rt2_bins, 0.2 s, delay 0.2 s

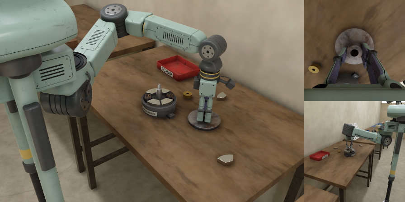R 658 -125 797, 0 0 -100, -76 -65 0, 40. Base. Camera 6 -694 1404, 50 67 -55, 81 -59 0

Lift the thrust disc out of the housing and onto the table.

0 128 128 127 128 128 128 137 128 128 128
